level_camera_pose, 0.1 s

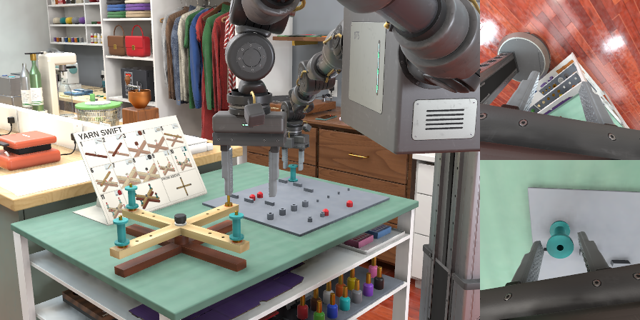R 189 534 2060, 1 100 0, 86 -1 -50, 51. L 14 264 885, 0 100 0, -99 0 16, 60. Base. Camera 600, 0 24 97, 100 1 0
R547634765501600500586499450051 L503566471500600500401500516060 B500500500

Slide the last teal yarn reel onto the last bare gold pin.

hold
